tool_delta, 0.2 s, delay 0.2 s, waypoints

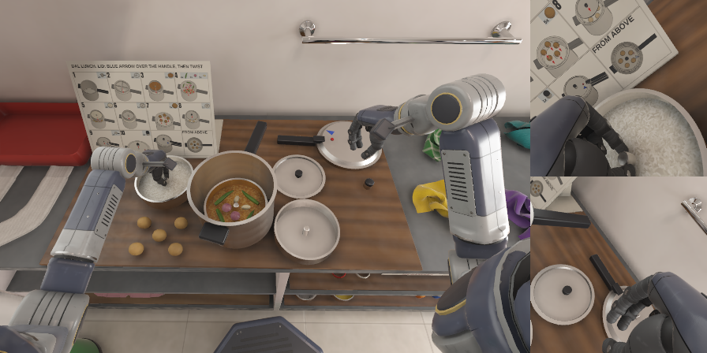R 218 439 389, 0 100 0, -40 0 92, 15, tips 15 31 125, 24 62 125, 6 62 126, -10 41 66, -21 39 60. L -304 642 452, 0 100 -3, -1 -3 -100, 4, tips 15 -29 124, 16 -53 125, 7 -43 71, -10 -40 63, -21 -39 57. Base. Head -9 54. Camera 693, 0 82 58, 100 0 0

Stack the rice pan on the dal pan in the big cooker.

R500500500500500500501t500500500i500500500m500499500r500500499l500501499 L500501443500500500496t504469487i506529485m500500495r500500496l500499497 B500500500 E501500
